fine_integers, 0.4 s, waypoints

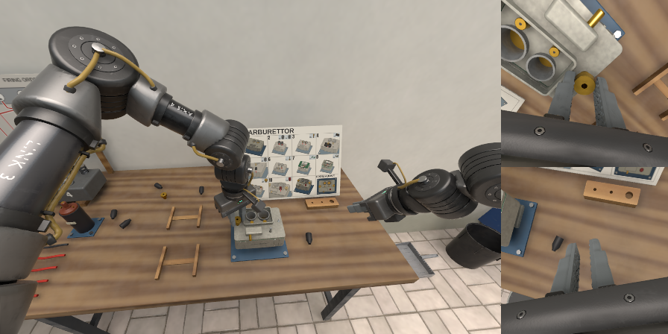R 520 -250 1036, 46 34 -82, 59 -81 0, 14. L 481 92 975, 0 0 -100, -66 75 0, 24. Base. Camera 135 9 1474, 77 9 -63, 12 -99 0
51982,-25012,103557,-26881,-8820,-8493,1372,48128,9243,97472,11072,-29381,17,2366,0,0,0

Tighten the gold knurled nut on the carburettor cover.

51965,-24975,103577,-26885,-8824,-8497,1372,48052,9306,97468,11055,-29375,23,3856,2,-1,-2
